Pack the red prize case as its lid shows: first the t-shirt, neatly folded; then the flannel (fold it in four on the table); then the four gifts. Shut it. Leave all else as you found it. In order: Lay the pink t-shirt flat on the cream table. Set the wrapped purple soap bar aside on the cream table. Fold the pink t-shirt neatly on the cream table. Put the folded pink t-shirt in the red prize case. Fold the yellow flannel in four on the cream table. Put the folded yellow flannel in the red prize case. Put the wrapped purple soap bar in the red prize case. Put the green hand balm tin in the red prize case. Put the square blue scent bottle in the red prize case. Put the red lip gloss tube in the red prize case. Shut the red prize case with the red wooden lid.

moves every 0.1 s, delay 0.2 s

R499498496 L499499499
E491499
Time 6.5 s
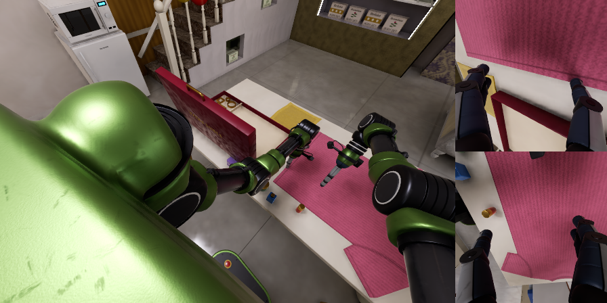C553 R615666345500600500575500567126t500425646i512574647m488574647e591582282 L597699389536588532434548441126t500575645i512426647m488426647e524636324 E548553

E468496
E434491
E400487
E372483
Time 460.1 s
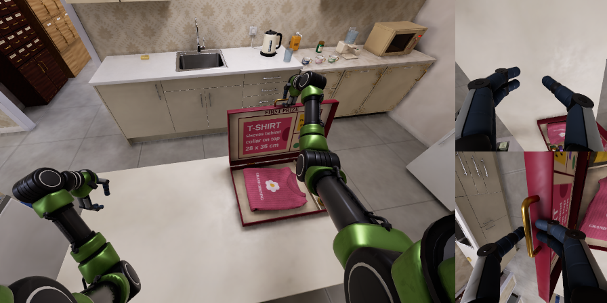C549 R580632452494591540515541410013t500485646i512515647m488514647e573612331 L384662330500600500520500598036t500527645i512474647m488474647e428657260 E494549

Ri500495500m500495500
Ri500495500m500495500
Rt500502500i500499500m500499500
Rt500507498i500497499m500497499
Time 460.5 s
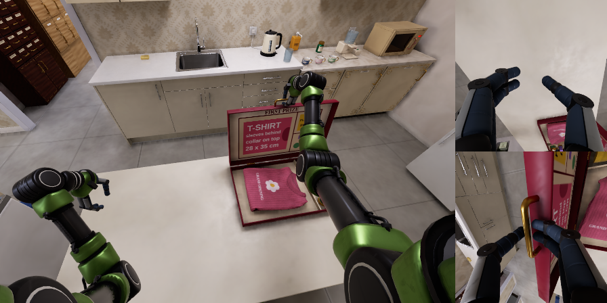C549 R580632452494591540515541410008t500484646i512509647m488509647e573612331 L384662330500600500520500598036t500527645i512474647m488474647e428657260 E494549

R500499499t500512496i500493497m500493497
Rt500517493i500489495m500489495
Rt500514493i500490495m500490495
Rt500511495i500490496m500491496
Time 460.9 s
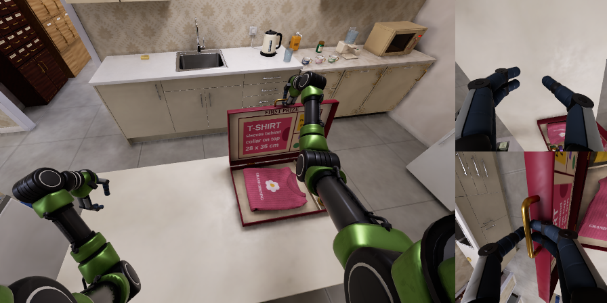C549 R580632452494591540515541410001t500487645i512505646m488505646e573612331 L384662330500600500520500598036t500527645i512474647m488474647e428657260 E494549

Ri500491496
Rt500508497
hold
Ri500491495
hold
Ri500490495
hold
R500496497
hold
Rm500491496
R500496498
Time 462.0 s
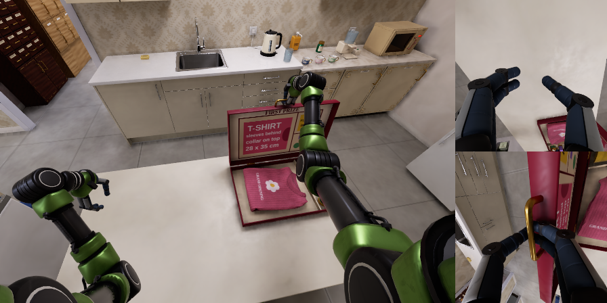C549 R580633452494591540515541410000t500494643i512502645m488502645e573612330 L384662330500600500520500598036t500527645i512474647m488474647e428657260 E494549

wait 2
R501496494
R502496489501500500500
R503495483502500501500
R503494479
R504493475502500501500
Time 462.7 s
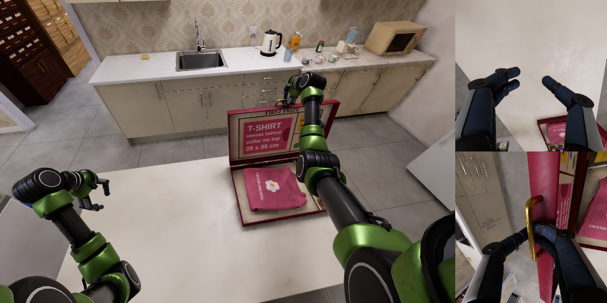C549 R580632451493591540515541410000t500494643i512502645m488502645e573613330 L384662330500600500520500598036t500527645i512474647m488474647e428657260 E494549

R504493472502500500500
R504493469503500500500
R505494467503500500500t500510495i500491496
R505494465503500501500
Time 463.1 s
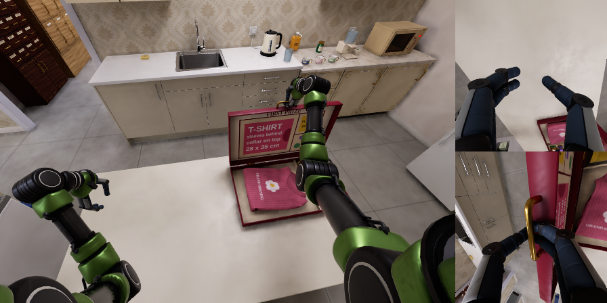C549 R581631444493590543515543411000t500494643i512501645m488501645e573622324 L384662330500600500520500598036t500527645i512474647m488474647e428657260 E494549

R505495463503500501500
R506494460503500501500
R506495459503500500500
R506496458503500500500
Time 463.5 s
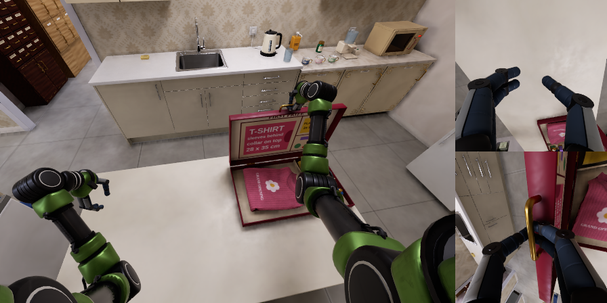C549 R583630434492588546515547413000t500494643i512501645m488501645e574631317 L384662330500600500520500598036t500527645i512474647m488474647e428657260 E494549

R506498457503500500500
R506499456503500501500
R506500455504500501500
R506501455504500501500
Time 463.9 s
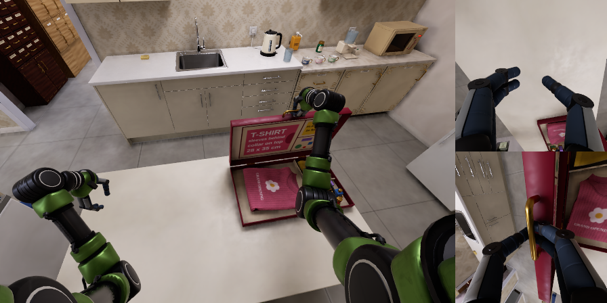C549 R584630423492587549514549414000t500495643i512502645m488502645e574637310 L384662330500600500520500598036t500527645i512474647m488474647e428657260 E494549

R505503455504500501500
R505504455503500501500
R505504455503500500500
R505505456503500500500
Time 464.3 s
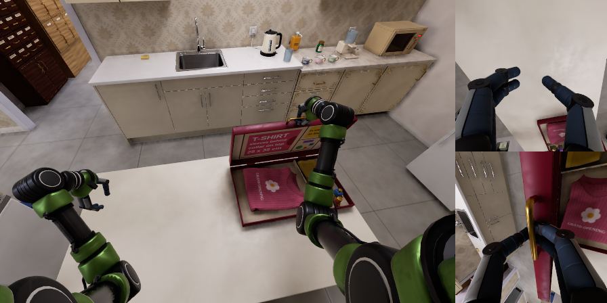C549 R586631411491585552514553416000t500495643i512502645m488502645e574645300 L384662330500600500520500598036t500527645i512474647m488474647e428657260 E494549

R505505457504500500500i500490495
R504506459504499501500m500490495
R504507460
R503507462503500501500
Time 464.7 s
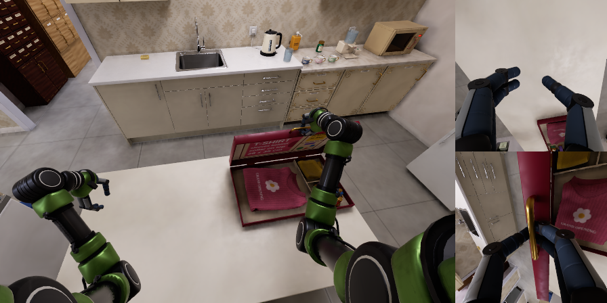C549 R588634398491583555514556418000t500495643i512502646m488502646e573652289 L384662330500600500520500598036t500527645i512474647m488474647e428657260 E494549

R503507464503500500500
R502507466503500500500
R502506468503500500500
R501506471i500489494
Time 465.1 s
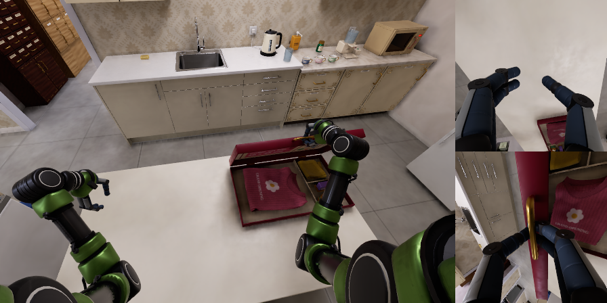C549 R590638388490581558513559420000t500495642i512503646m488502646e571656278 L384662329500600500520500598036t500527645i512474647m488474647e428657260 E494549

R501505474502500500500
R501504477502500500500
R501502480
R500499485
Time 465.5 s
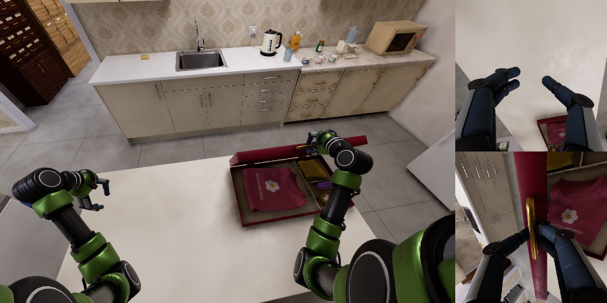C549 R591642380490579560513561422000t500495642i512503646m488503646e569659269 L384662329500600500520500598036t500527645i512474647m488474647e428657260 E494549

R499496489501500500500
hold
hold
hold
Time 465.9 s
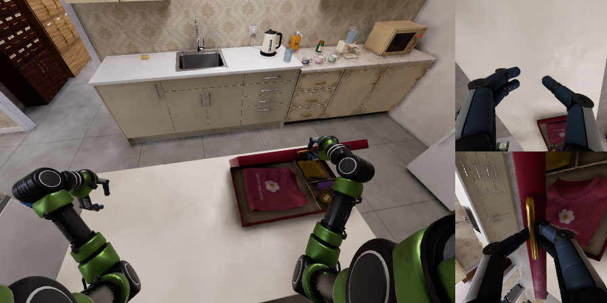C549 R591644376490578561513562423000t500495642i512503646m488503646e567660264 L384662329500600500520500598036t500527645i512474647m488474647e428657260 E494549

hold
R499496492
R500498488501500500500
R500501484
R501503481502500500500
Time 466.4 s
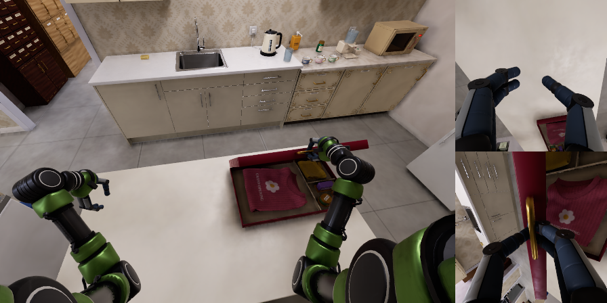C549 R592644376490578561513562423000t500495642i512503646m488503646e567660264 L384662329500600500520500598036t500527645i512474647m488474647e428657260 E494549

R501505478502500500500
R502507476502500500500
R502509474502500501500
R502511473503500501500
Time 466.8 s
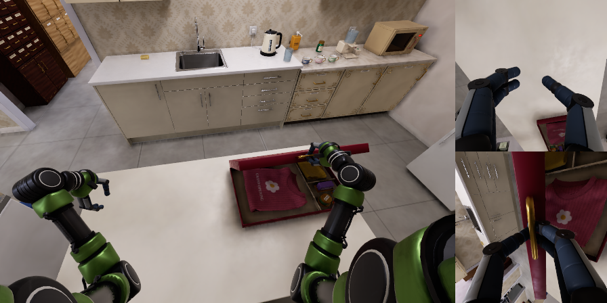C549 R592647372490577563513564424000t500495642i512503646m488503646e565661259 L384662329500600500520500598036t500527645i512474647m488474647e428657260 E494549

R502513472
R503515470503500500500
R503517469503500500500
R503519469503500500500
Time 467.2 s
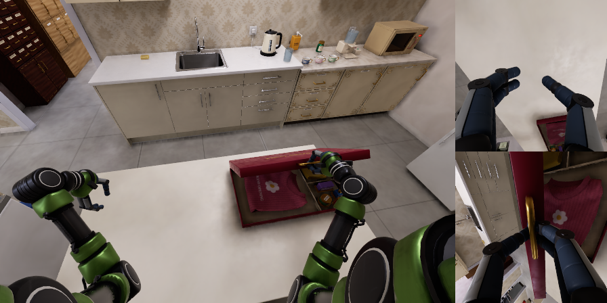C549 R593652365489576565513566426000t500495642i512503646m488503646e561662252 L384662330500600500520500598036t500527645i512474647m488474647e428657260 E494549

R503521469503500500500
R503524469503500501500
R504526469504500501500
R503527469504500501500
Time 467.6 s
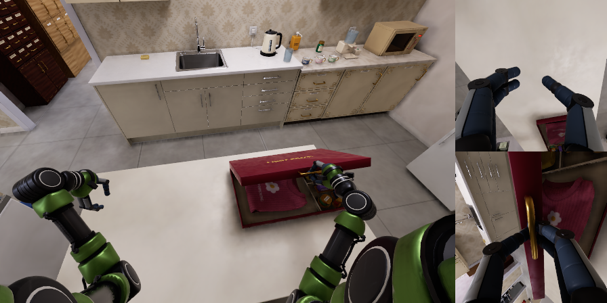C549 R594659358489573567513568428000t500495642i512503646m488502646e555662244 L384662330500600500520500598036t500527645i512474647m488474647e428657260 E494549

R503529470504501500500
R503530470503501500500
R503532471503500500500
R503533472503500501500
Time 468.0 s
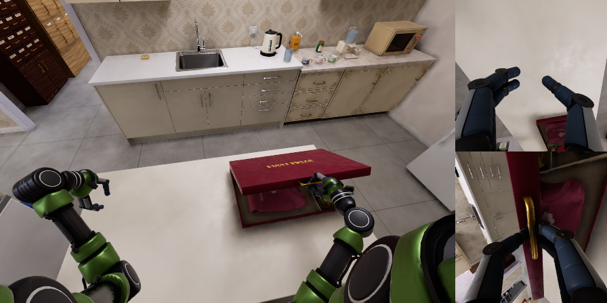C549 R596668350488570570512571431000t500495643i512502646m488502646e548661237 L384662330500600500520500598036t500527645i512474647m488474647e428657260 E494549

R503533473504500501500
R503534475504500501500
R502534476
R502534477503500501500
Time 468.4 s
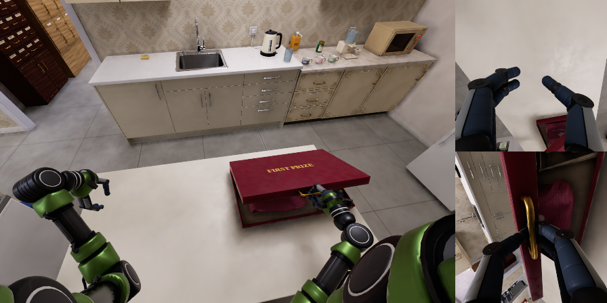C549 R597680343488567573511574434000t500495643i512502646m488502646e541659233 L384662330500600500520500598036t500527645i512474647m488474647e428657260 E494549

R502534479503500501500
R502534480503500501500
R501533482503500500500
R501533483503500500500t500510495i500490495
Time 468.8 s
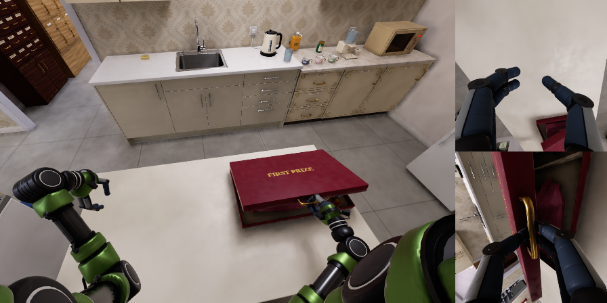C549 R598689339487565575511576436000t500495643i512502646m488502646e539658233 L384662330500600500520500598036t500527645i512474647m488474647e428657260 E494549

R501531484
R501530486502500501500
R501528487502500501500
R500527488502500501500
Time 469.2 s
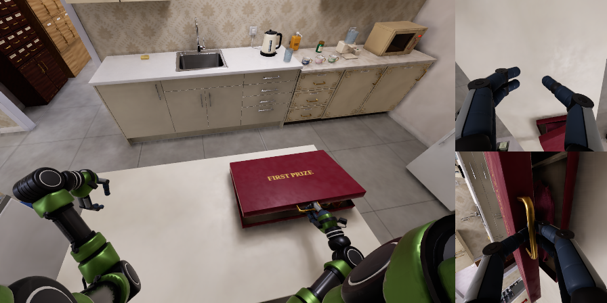C549 R598699336487562577511578439000t500495643i512502646m488502646e537658234 L384663330500600500520500598036t500527645i512474647m488474647e428657260 E494549

R500524489502500501500
R500522490
R500519491502500500500
R500516492
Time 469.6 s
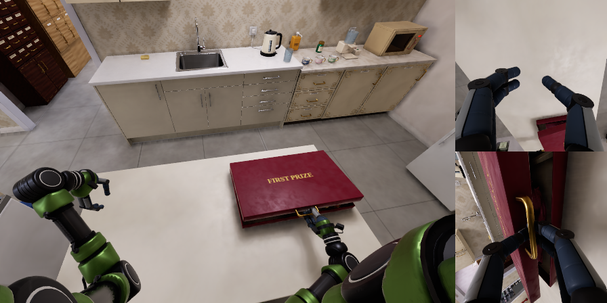C549 R599707334487560579510580441000t500495643i512502646m488502646e538659236 L384663330500600500520500598036t500527645i512474647m488474647e428657260 E494549

hold
R500506494
hold
hold
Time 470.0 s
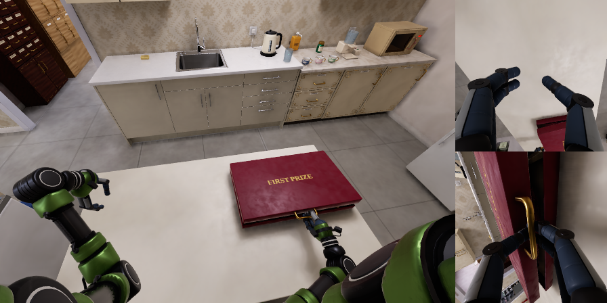C549 R599712333487559580510581442000t500495643i512502646m488502646e540659237 L384663330500600500520500598036t500527645i512474647m488474647e428657260 E494549

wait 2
R499500494
R500502494
R500503493
R500505493500500501500
R500505492
